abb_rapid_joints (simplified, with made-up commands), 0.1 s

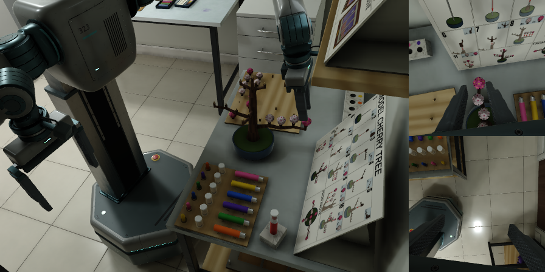R joints 98 80 -78 135 105 -103 57, 382 -400 288, 0 0 -100, 0 -100 0, 128. L joints 103 26 -109 86 92 -75 71, 720 156 200, 17 6 -98, 22 -98 -2, 38. Torso joints 687. Camera 950 -577 868, -46 54 -71, 82 55 -11
T_ROB_R: MoveAbsJ [98.2,79.8,-77.9,135.2,105.4,-103.0,57.3], v10, fine, tool0;
T_ROB_R: g_MoveTo 128.0;
T_ROB_L: MoveAbsJ [102.9,25.8,-109.2,85.6,92.1,-75.3,71.4], v10, fine, tool0;
T_ROB_L: g_MoveTo 37.9;
Set_torso [687.0];

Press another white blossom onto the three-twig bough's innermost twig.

T_ROB_R: MoveAbsJ [98.1,79.8,-77.9,135.3,105.4,-102.9,57.4], v10, fine, tool0;
T_ROB_L: MoveAbsJ [105.5,31.5,-110.2,93.9,93.3,-75.7,73.9], v400, fine, tool0;
